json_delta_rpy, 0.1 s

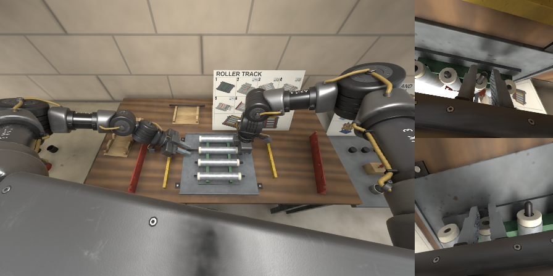R 465 -80 48, 0 0 -100, -99 -17 0, 16. L 421 161 54, 13 -70 -70, 98 18 0, 22. Base. Head 10 57. Camera 119 12 662, 53 10 -84, 18 -98 0

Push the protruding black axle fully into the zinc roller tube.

{"left": {"position": {"x": -4.6, "y": 5.1, "z": 0.0}}}
